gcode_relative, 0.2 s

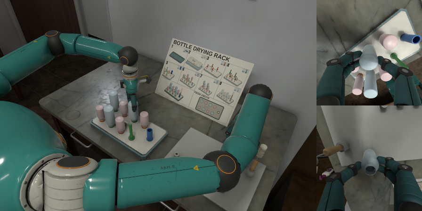R 613 -445 851, -1 1 -100, 5 100 1, 32, tips 0 -25 145, 12 25 146, -12 24 146. L 516 -2 881, 2 0 -100, -64 -77 -1, 32, tips 0 25 145, 12 -24 147, -12 -23 146. Base. Camera -6 -512 1508, 61 44 -66, 60 -80 1

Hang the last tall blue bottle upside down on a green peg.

T1 G91 G1 X-1.5 Y4.1 Z8.4 A1.3 B-0.1 C0.0 S17.5
T2 G91 G1 X0.0 Y0.0 Z0.0 A0.0 B0.0 C0.0 S17.0
T2 M100 (thumb) 0.0 3.8 1.4
T2 M100 (index) 0.0 -2.1 0.1
T2 M100 (middle) 0.0 -2.5 0.5
